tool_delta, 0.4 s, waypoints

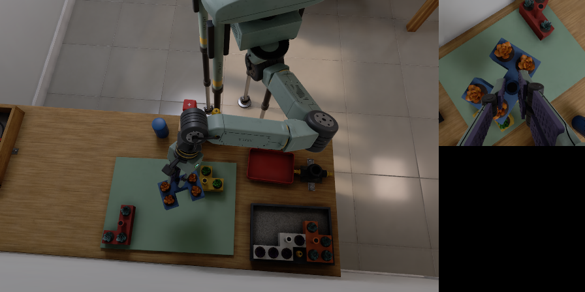R -122 890 215, -26 91 -32, -78 0 62, 19. Base. Camera 1085, 1 94 34, 100 -1 0

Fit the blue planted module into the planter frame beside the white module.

R479391490522500453482 B499500500
